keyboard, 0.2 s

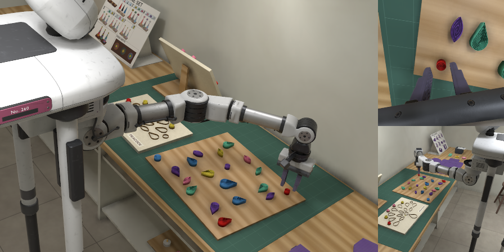R 455 993 1198, 0 100 0, -87 0 50, 33. Base. Camera 1843, 6 55 83, 99 -11 0

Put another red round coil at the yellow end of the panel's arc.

> f9 e1
